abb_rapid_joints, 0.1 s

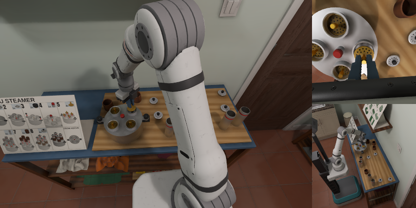R joints -27 26 110 -1 43 -20, 498 225 169, 0 -1 -100, 74 -68 1, 10. Torso joints 506. Base. Camera 0 142 753, 64 -6 -77, -10 -100 0
MoveAbsJ [-27.3,26.5,110.4,-0.6,43.2,-19.8], vmax, fine, tool0;
g_MoveTo 10.3;
Set_torso [505.5];
Set_base [0.0,0.0,0.0];

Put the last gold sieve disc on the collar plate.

MoveAbsJ [-27.3,27.3,110.7,-0.6,42.0,-19.8], vmax, fine, tool0;
g_MoveTo 0.4;
Set_base [-0.2,0.0,0.0];
